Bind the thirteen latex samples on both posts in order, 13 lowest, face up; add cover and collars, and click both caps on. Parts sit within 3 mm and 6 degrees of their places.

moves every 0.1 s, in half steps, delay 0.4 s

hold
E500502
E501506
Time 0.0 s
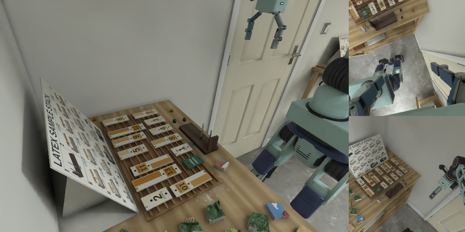C533 R590539466500600500457500590138e669460428

E501508
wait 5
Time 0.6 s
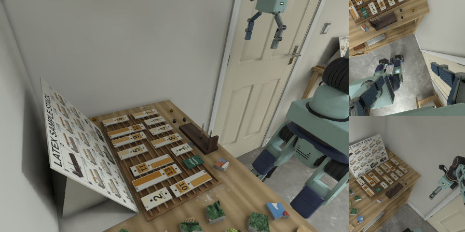C533 R590538466500600500457500590138e669460428

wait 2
R487512489500500500460
R470526477500500500460
R453540463500500500460
R442548452500500500460
R439552444500500500460
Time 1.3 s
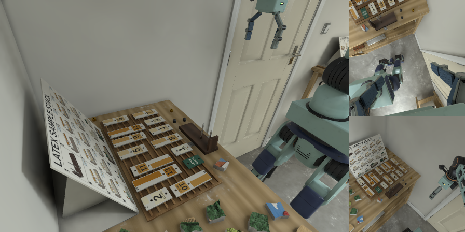C533 R590539466500600500457500590138e669460428

R440552436500500502460
R443552426500500502463
R447548421
R454544415
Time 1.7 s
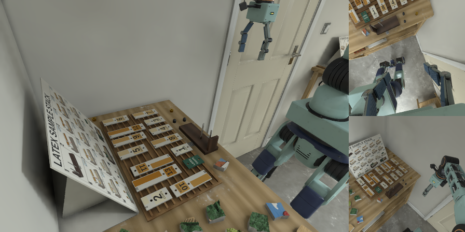C533 R581546459501600500457500590106e660459426

R460540412
R467536408
R471534407
R475530403
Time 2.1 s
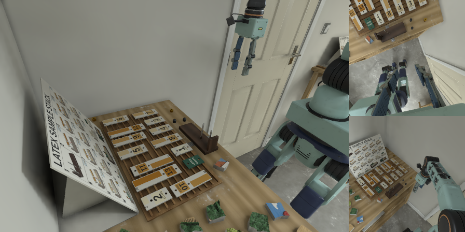C533 R569558444501600500457500590055e649459421

R480528400
R479526402
R479526402
R480528400
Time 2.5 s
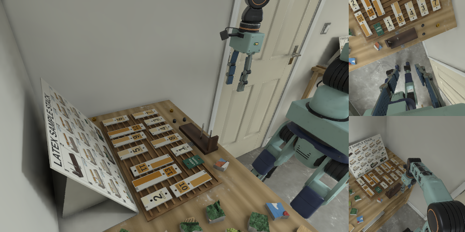C533 R562566424501600501457500590055e641460416

R482528400
R482528400
R482528400
R481528402
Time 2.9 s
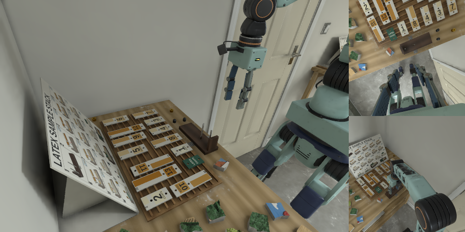C533 R557573399501600501457500590055e635461409

R481526402
R481526402e471528445
R480528400e472532441
R479528402498502502500
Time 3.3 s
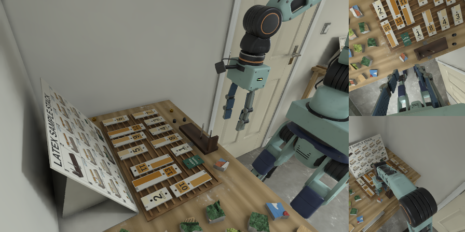C533 R553579377501600501457499590055e627465399

R481526406
R485520424
R489516443
R495508469
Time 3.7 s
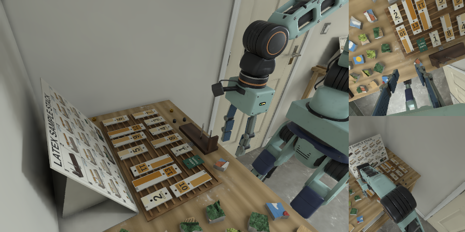C533 R550584358501600501457499590055e620471387

hold
hold
hold
hold
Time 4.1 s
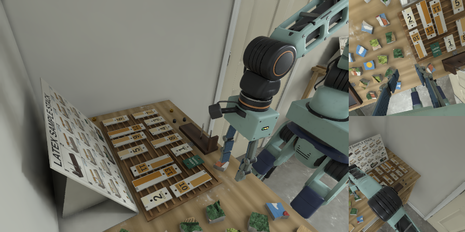C533 R547589340500600501458500591055e615478378

B501497501
B503493502
B505488504
B507483506
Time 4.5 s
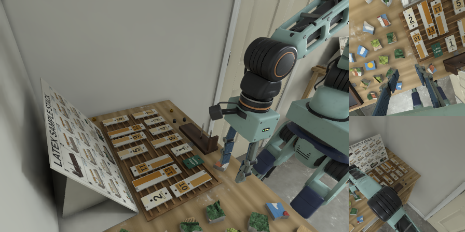C533 R547589340500600500458500591055e615479377

B508478508
B510474509
B512471510
B513468511
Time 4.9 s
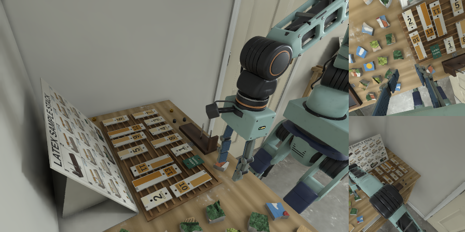C533 R544589342500600500457500590055e613479379

R498502500 B514466512
B515463513
B515463513
B514464512
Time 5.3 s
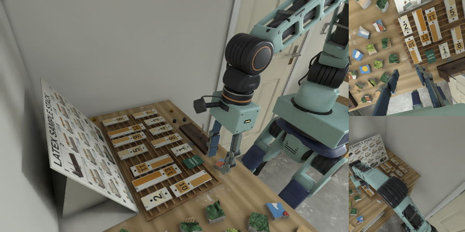C533 R537589347500600500455500589055e606479386

B514464512
B514466512
B513467512
B512470511
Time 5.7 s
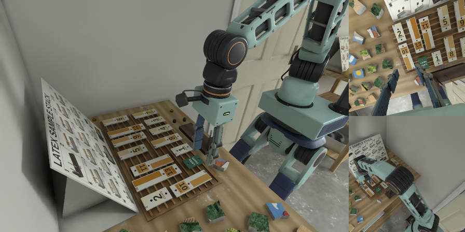C533 R528590354500600500451500587055e595479395

B511473509
B509477507
B507482506
B505487505
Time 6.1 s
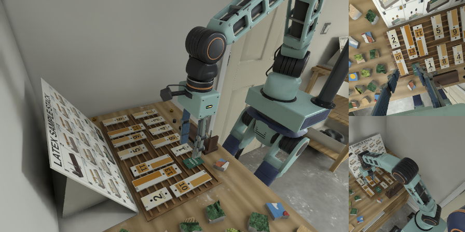C533 R519590360500600500448500585055e584479403

B504491503
hold
hold
hold
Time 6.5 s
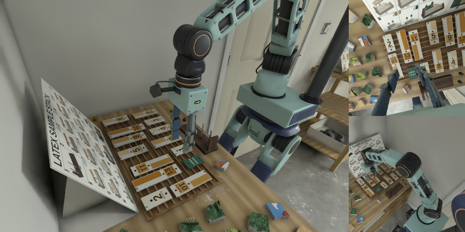C533 R513589364500600500446500584055e576479409

hold
hold
hold
hold
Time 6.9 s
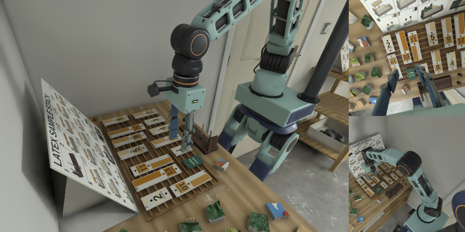C533 R512589364500600500446500584055e574479410

E502507
E510529
E520562
E529591
E533605
